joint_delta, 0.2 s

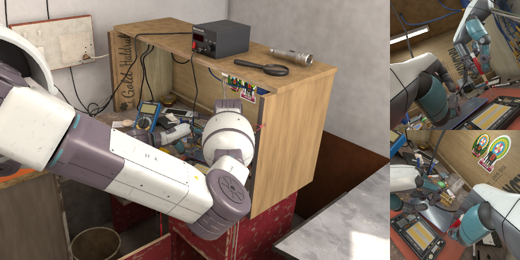R joints 66 26 -60 83 49 -54 14, 801 4 863, 0 10 -100, 83 56 5, 0, tips 22 44 153, 25 70 155, 9 56 79. L joints 28 21 -26 90 -24 -8 55, 791 97 827, 69 -31 -65, -65 11 -75, 0, tips 24 -45 133, 27 -72 136, 9 -54 92. Torso joints 527. Base. Camera -74 -853 1592, 58 66 -47, 76 -65 3

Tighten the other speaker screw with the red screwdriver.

R487513506517490521502500t502514495i502485494 L500500500501500499500500t500500500i500500500m500500500 B500500500
